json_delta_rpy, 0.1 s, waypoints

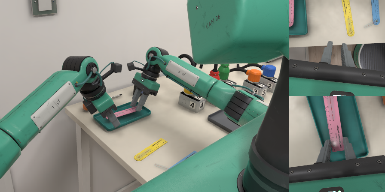R 726 -393 39, 4 40 -92, 99 -12 -1, 29. L 589 -185 126, -10 -46 -88, -98 20 0, 21. Camera -5 254 626, 64 -60 -48, -65 -76 7

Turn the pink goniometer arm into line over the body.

{"right": {"position": {"x": 0.0, "y": -0.2, "z": -0.9}, "rotation": {"roll": -0.2, "pitch": -0.1, "yaw": -0.1}, "grip": 0.00}, "left": {"position": {"x": 0.2, "y": 0.3, "z": -0.1}, "rotation": {"roll": -0.2, "pitch": -0.2, "yaw": -0.8}}}
